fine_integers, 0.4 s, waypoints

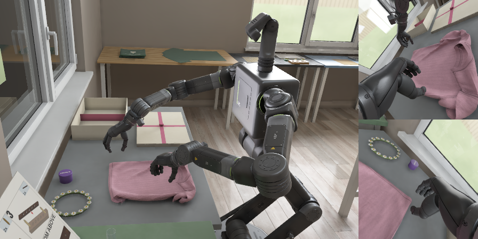R 620 -86 93, 5 1 -100, 98 17 5, 42, tips 15 18 124, 21 75 125, 4 76 125, -12 76 122, -28 78 109. L 420 153 104, 9 -14 -99, -59 79 -17, 42, tips 15 -18 124, 21 -75 125, 4 -76 125, -13 -76 122, -28 -78 110. Base. Camera 555 1173 812, -16 -90 -41, -99 15 5
62032,-8566,9336,20001,23746,639,4186,1533,1848,12392,2069,7480,12543,393,7590,12537,-1220,7619,12167,-2796,7835,10934,42005,15311,10370,-9699,29300,-2551,4238,1535,-1814,12426,2104,-7545,12543,405,-7559,12549,-1260,-7601,12185,-2751,-7801,10957,0,0,0

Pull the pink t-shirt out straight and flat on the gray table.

62115,-8554,7670,20005,23744,627,4175,1534,1949,12392,2069,7378,12543,395,7397,12533,-1220,7519,12167,-2703,7652,10933,56781,10631,8767,-10478,29261,-1337,4170,1527,-1844,12424,2107,-7532,12543,406,-7459,12549,-1263,-7584,12184,-2745,-7784,10958,8,-1,1
